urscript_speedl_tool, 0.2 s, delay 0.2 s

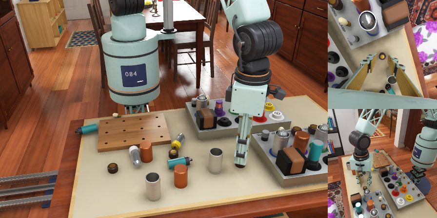R 215 550 653, 0 100 0, -36 0 -93, 46. Base. Camera 617, -2 52 86, 100 3 0

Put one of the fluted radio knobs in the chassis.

speedl(in_tool([0.000, 0.000, 0.045, 0.00, 0.00, 0.00]), a=5)
rq_move(189)
set_base([0.000, 0.000, 0.00])
